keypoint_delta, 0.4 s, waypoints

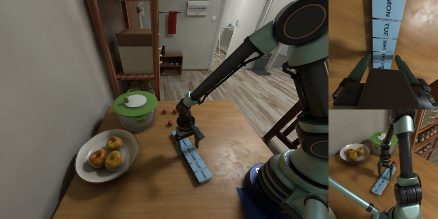R 111 487 316, 17 98 -10, 93 -13 35, 73. Camera 518, 0 63 78, 100 0 0

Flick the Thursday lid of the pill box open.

R500509500500499500500500500
